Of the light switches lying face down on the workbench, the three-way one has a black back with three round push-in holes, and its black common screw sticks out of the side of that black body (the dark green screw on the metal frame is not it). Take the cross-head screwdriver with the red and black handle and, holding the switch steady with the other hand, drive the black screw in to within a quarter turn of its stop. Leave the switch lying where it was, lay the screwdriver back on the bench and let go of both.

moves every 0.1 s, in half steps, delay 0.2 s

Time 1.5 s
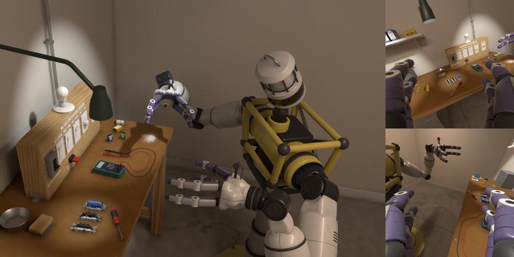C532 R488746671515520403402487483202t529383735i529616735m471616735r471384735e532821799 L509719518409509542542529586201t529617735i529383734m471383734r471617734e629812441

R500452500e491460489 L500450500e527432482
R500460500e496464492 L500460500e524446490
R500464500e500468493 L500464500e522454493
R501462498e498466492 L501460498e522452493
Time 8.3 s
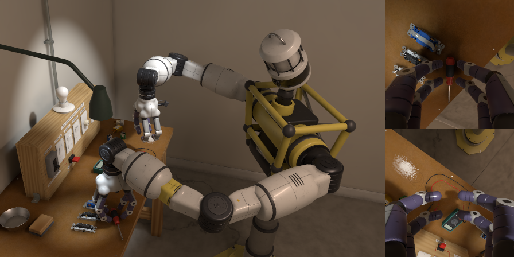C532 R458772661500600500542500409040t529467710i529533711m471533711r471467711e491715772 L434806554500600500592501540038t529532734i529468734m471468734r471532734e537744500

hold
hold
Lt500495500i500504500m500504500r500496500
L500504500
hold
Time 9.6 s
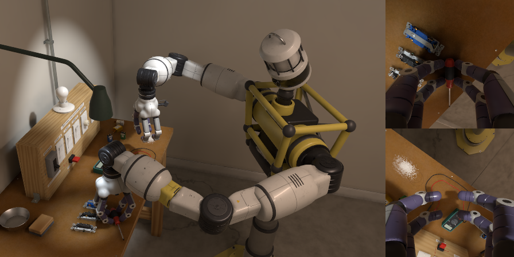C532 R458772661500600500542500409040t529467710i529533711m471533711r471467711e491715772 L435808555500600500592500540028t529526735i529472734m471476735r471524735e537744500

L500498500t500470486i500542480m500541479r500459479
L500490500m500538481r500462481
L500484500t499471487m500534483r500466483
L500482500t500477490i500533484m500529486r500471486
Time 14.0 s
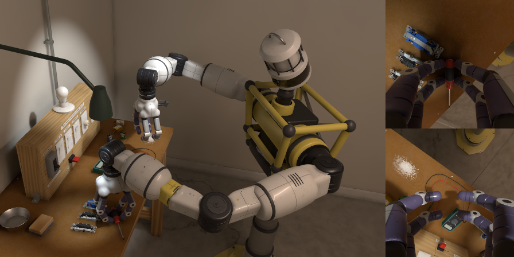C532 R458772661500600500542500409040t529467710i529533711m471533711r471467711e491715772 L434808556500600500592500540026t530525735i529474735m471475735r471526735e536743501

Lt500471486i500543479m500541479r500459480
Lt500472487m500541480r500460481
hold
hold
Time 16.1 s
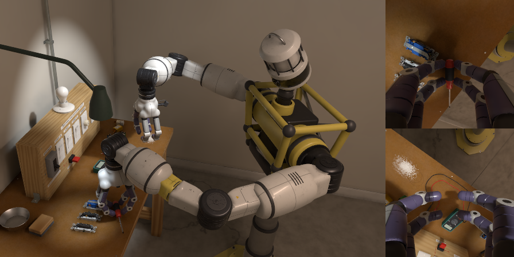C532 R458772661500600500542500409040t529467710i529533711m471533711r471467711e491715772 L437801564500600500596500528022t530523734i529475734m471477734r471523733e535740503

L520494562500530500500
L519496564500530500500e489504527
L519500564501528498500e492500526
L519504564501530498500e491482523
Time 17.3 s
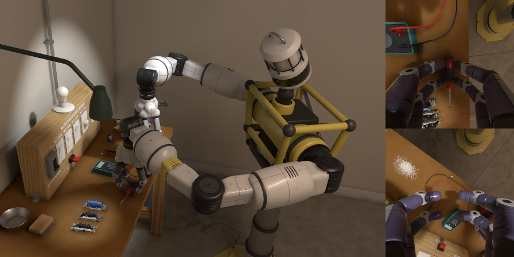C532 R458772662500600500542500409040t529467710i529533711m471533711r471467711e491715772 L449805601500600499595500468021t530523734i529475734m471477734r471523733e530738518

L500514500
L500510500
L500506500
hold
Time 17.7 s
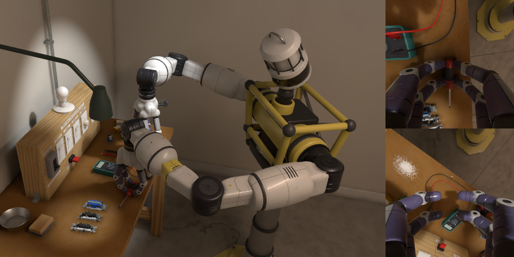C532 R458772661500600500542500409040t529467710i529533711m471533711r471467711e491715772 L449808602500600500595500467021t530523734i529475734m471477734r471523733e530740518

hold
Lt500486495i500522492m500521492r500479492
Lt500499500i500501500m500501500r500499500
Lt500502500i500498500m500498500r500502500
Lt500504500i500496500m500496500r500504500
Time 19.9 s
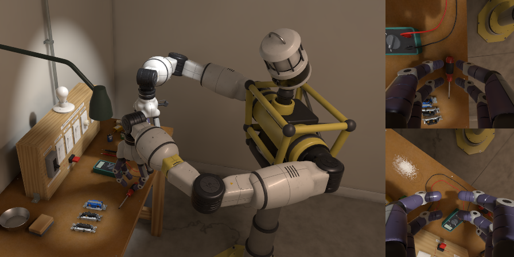C532 R458773661500600500543500410040t529467710i529533711m471533711r471467711e490715771 L449795600496600501597504477033t530529734i529470735m471471734r471529734e531734514

R487518409502474501500 L499450388513418513500e541502402
R484520389502466501500e470502395 L481462383514418505500
R479522374502460501500 L461472386512418496500
R476516365498456503500 L440470393510416492500e505486493
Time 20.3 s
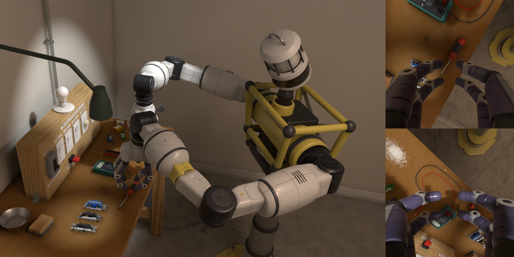C532 R456777643501600501559500419040t529467710i529533711m471533711r471467711e485717754 L448784578483599502592515537033t530529734i529470735m471470734r471530734e539733493

R483528362498454503500 L426484403508416488500
R480534377497456505500 L418498422505424486500
R483540404495460507500 L428506449499438487500
R489542424495464507500 L440510464495446489500
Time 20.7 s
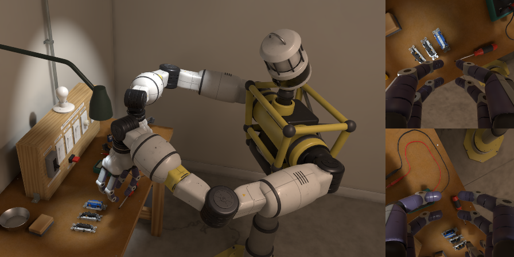C532 R451782615503600502583499444040t529467710i529533711m471533711r471467711e481717725 L433779557492600502554502584033t530529734i529470735m471470734r471530734e537729498

R492546441495470507500 L449518472494454491500
R492558458495476507500 L461538478494460491500
R496562481494484505500 L473550489493470493500
R498544496495494504500 L488542499493486500500
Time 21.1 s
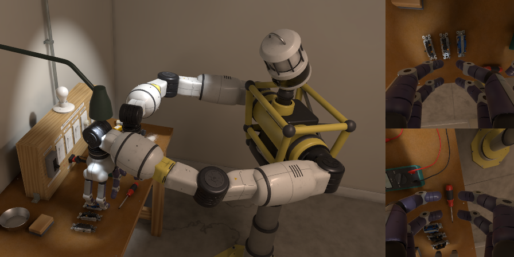C532 R449792601502600502594499466040t529467710i529533711m471533711r471467711e481722712 L423784550505600503520496598033t530529734i529470735m471470734r471530734e530724518

R499524502 L496526502
R500508500 L498512499
hold
hold
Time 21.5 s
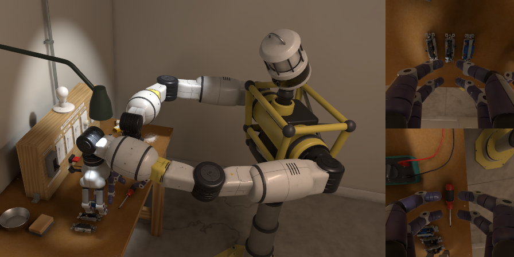C532 R448799600500600500595500469040t529467710i529533711m471533711r471467711e480726713 L421790550506600500513499599033t530529734i529470735m471470734r471530734e529726521

hold
R502512501 L502512501i500502499
R499524504 L503522502t500494498i500512496m500510497r500490497
R498536506 L502534504498500499500t500497501i500504500m500504501r500496501
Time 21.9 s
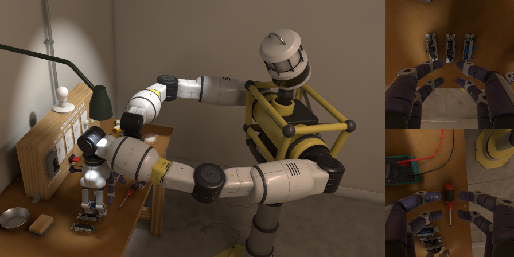C532 R448799600500600500595500468040t529467710i529533711m471533711r471467711e480726714 L421791550505600500513500599033t530529734i529470735m471470734r471530734e529727520

R498538506 L501538503t500493498i500511497m500510497r500490497
R501538503 L502538504t500484494i500523491m500523491r500477491
R500536500 L502534501t500501501i500497501m500498501r500502501
R500530500 L501530498
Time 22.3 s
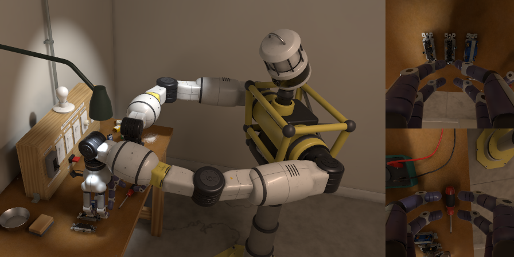C532 R448808602500600500595500468040t529467710i529533711m471533711r471467711e480731715 L422799550506600499513501599010t530520732i529484731m471483731r471517731e529731520

R499524502 L500524500
R500516500499498502500 L499516502
R502510501 L499508502
R502504501 L500504500
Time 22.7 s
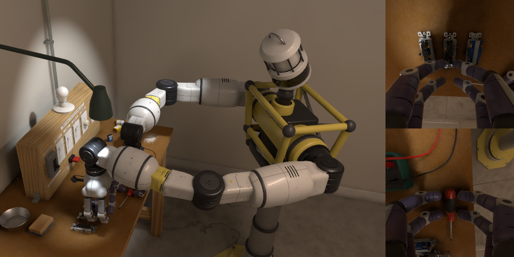C532 R448813601500600500595500469040t529467710i529533711m471533711r471467711e480733715 L422804550506600499513500599024t530525735i529475734m471475734r471525734e529734519

R500502500
hold
hold
Lt500494500i500504500m500505500r500495500
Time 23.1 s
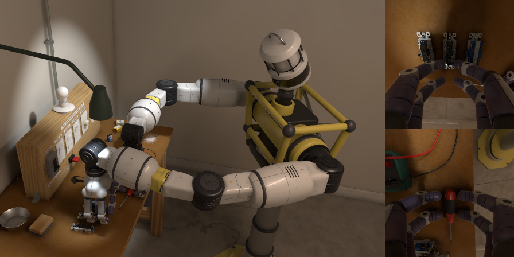C532 R448814602500600500595500469040t529467710i529533711m471533711r471467711e480734715 L422805550506600499513500599025t530525735i529475734m471475734r471525734e530734519

L500498500
Li500505500m500505500
Lt500495498i500507498m500506498r500494498
hold
Lt500493498i500508498m500506498r500494498
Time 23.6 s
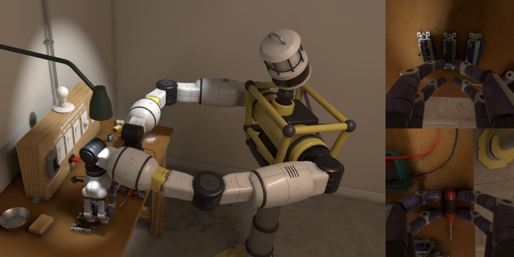C532 R448814602500600500595500469040t529467710i529533711m471533711r471467711e480734715 L422804550505600499514500599018t530521735i529477735m471480734r471521734e530734519

L503502499
L506502499
L511502498t500496499i500508497
L517500497
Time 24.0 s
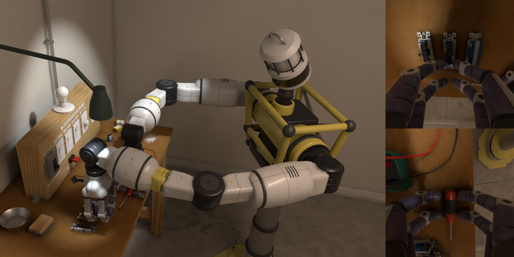C532 R448814602500600500595500469040t529467710i529533711m471533711r471467711e480734715 L422804550505600499514501599015t530519735i529478735m471486732r471515732e530735518

L519500496t500496498i500508497m500502500r500498500
L521502497t500495498i500508497m500503499r500497499
L518502498i500506498
L516502499t500497499i500504499m500499500r500501500
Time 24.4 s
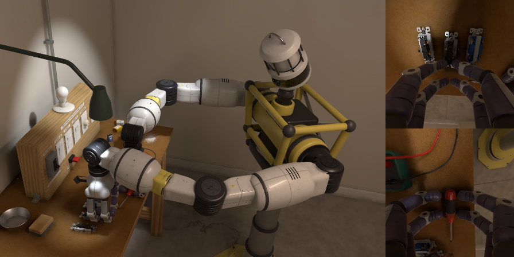C532 R448814602500600500595500469040t529467710i529533711m471533711r471467711e480734716 L425804550505600498513501599009t530517734i529482734m471487732r471514732e532736511

L511502498t500498499i500502499m500497501r500503501
L508500498t500499500i500501500m500496502r500504502
Lm500496502
Li500501500r500503501
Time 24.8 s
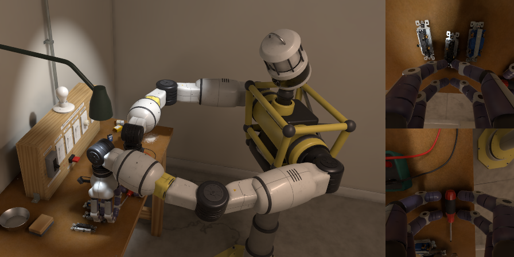C532 R448814602500600500595500469040t529467710i529533711m471533711r471467711e480734716 L429804549505600499513501599009t530517734i529481734m471486732r471514732e533737507

L500502500t500499500i500501500
Lm500498500
L500502500500500500500t499500500i500501500m500499500
Lt500500499i500501500
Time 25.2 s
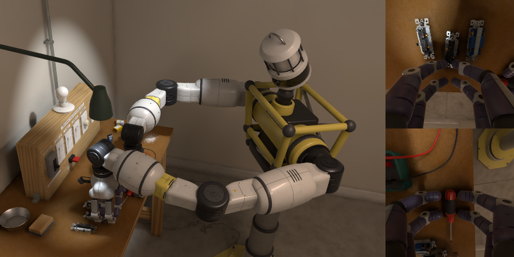C532 R448814602500600500595500469040t529467710i529533711m471533711r471467711e480734715 L429804549505600499513500599010t530517734i529481734m471483734r471517734e533737508

Lt500501500i500499500
Lt500503500i500497500m500498500r500503500
Lt500505500i500494500m500495500r500505500
Lt500509500i500491500m500493500r500507500
Li500494501m500494501r500506501
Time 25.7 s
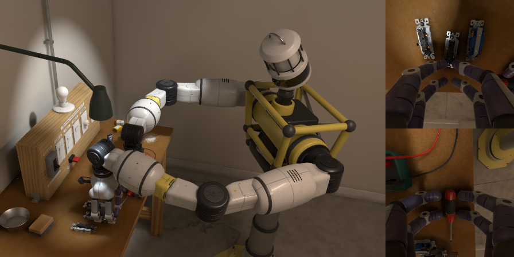C532 R448814602500600500595500469040t529467710i529533711m471533711r471467711e480734715 L429804549505600499513500599013t530519734i529480734m471482734r471519734e533737508

Lt500504501i500498501m500496501
hold
Lt500499500
L500498500m500499500
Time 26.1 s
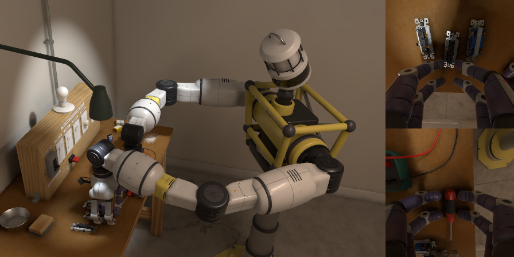C532 R448814602500600500595500469040t529467710i529533711m471533711r471467711e480734715 L429805549505600499513500599028t530527735i529473735m471475735r471525734e533737508

L500494500
L500488500
L493480500500502500500
L483478503500504500500
L468482507500506500500
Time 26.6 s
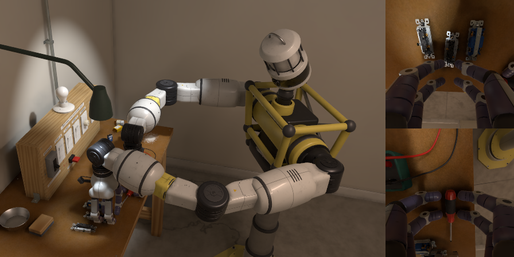C532 R448814602500600500595500469040t529467710i529533711m471533711r471467711e480734715 L429803549505600499514500599026t530526734i529473735m471474735r471525734e533736508

L458492508498510499500
L454500507497510501500
L456508508498510503500
L468518505497508505500
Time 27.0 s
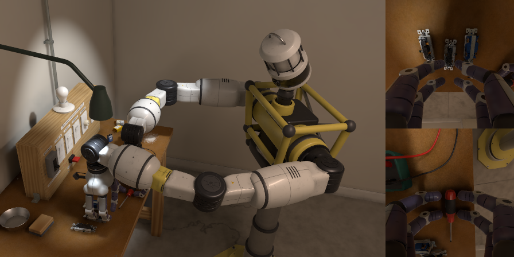C532 R448814602500600500595500469040t529467710i529533711m471533711r471467711e480734715 L422800551507600500520499598026t530526734i529474735m471474735r471525734e528730523

L481522504
L490522500
L496518499
L498512499
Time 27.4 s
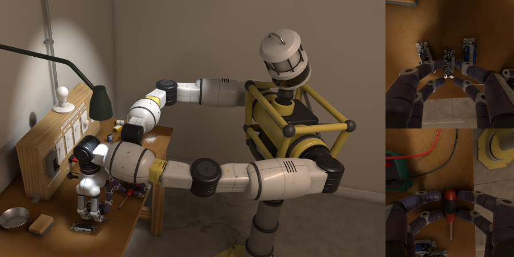C532 R448814601500600500595500469040t529467710i529533711m471533711r471467711e480734715 L416803552506600499524499597026t530526734i529474735m471474735r471525734e527730533

L498504499
hold
hold
L501502498501502506500
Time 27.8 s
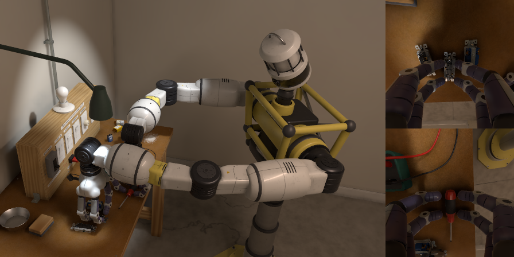C532 R448814602500600500595500469040t529467710i529533711m471533711r471467711e480734715 L416805551505600498524501597026t530526734i529474735m471474735r471525734e527731531

L506502499504502512500
L508502496504502515500
R501500498 L508500496505502513500
hold
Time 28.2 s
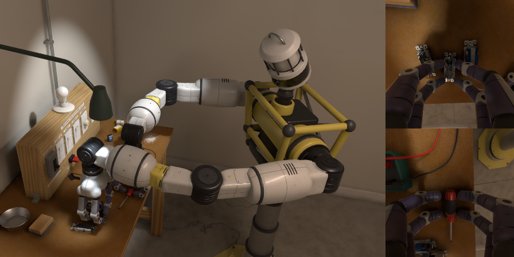C532 R448814602499600500595500469040t529467710i529533711m471533711r471467711e480734716 L416806552499600498525502597026t530526734i529473735m471474735r471525734e530735517

hold
L500502500504500498500
hold
Rt500506500i500495500m500495500r500505500 L501500498t500496500i500506500m500505500r500495500
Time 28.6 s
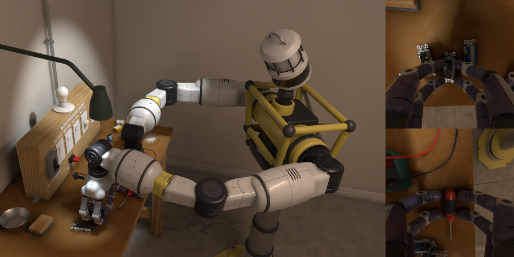C532 R448814601500600500595500469040t529467710i529533711m471533711r471467711e480734715 L416805551494600500525501597026t530526734i529473735m471474735r471525734e532736512

R501498498 L500502500e503510499
R499498497i500495500m500495500r500505500 L500504500502502501500t500496500i500506499m500505500r500495500
Rt500502500i500495500m500495500r500505500 Lt500501500i500501499m500505500r500495500
R499500497t500502500i500495500m500495500r500505500 Lt500501500m500505500r500500499
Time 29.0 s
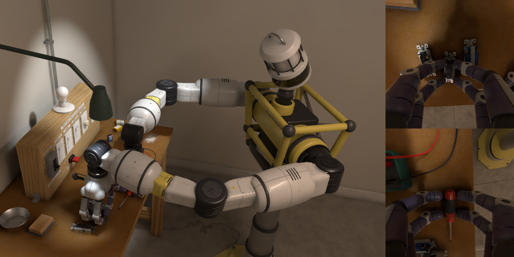C532 R448814601500600500595500469031t529472710i529529711m471529711r471471711e480734715 L417806551494600501526500597020t530523734i529477735m471477735r471522735e532738511

Rt500502500i500495500m500495500r500505500 Lm500506500r500500499
Rt500503500i500499500m500495500r500505500 Lm500507499
Rt500498500m500495500r500505500 Lm500502499
Rt500502499i500494498m500495498r500504498 Lt500495498i500506498m500508497r500493498
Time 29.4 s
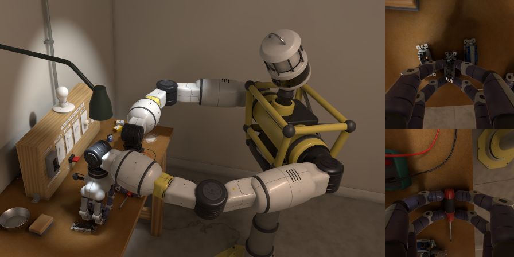C532 R448813601500600500595500469025t529474711i529525711m471524711r471476711e480734715 L417805551494600501526500596020t530524735i529478734m471480735r471522734e532738511

Rt500509495i500483492m500486492r500514492
Rt500513493i500479489m500482489r500518489
Ri500482490m500484491 Lt500497499i500505498m500509496r500493497
Rr500515492 Lt500496499i500506498m500510496r500492497
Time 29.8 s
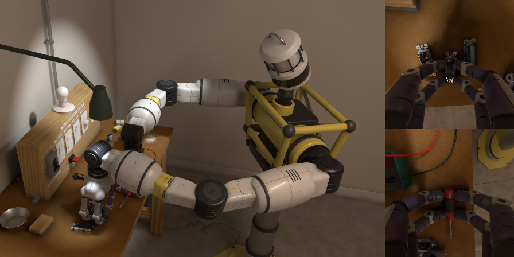C532 R448813601500600500595500469022t529475710i529523710m471520709r471480709e480734715 L417805551494600501526500596015t530521733i529481733m471480735r471521734e532738511

Ri500482490 Li500507498m500511496r500490497
Rt500512494i500481490m500485492r500516492 Lt499495498i500508497m500512495r500489496
Rm500484492 Lt499495498i500509497m500514495r500488496
Rt500512493i500480489r500517491 L499504502498500496500
Rt500513493i500479488m500483491 L497504501497500493500t500493498i500511496m500516494r500486495
